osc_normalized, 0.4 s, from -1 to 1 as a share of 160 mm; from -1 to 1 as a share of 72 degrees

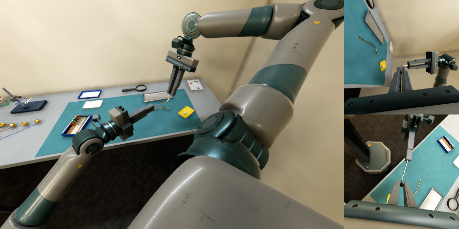R 353 -464 209, 14 34 -93, 98 -17 8, 14. L 391 -351 177, -15 -99 -9, 1 -9 100, 4. Camera 97 -72 530, 38 -59 -71, -84 -54 0

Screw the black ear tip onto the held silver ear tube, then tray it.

[0.003, 0.003, 0.002, 0.057, 0.134, -0.376, 0.86, 0.000, 0.000, 0.000, 0.000, 0.000, 0.000, 1.00]
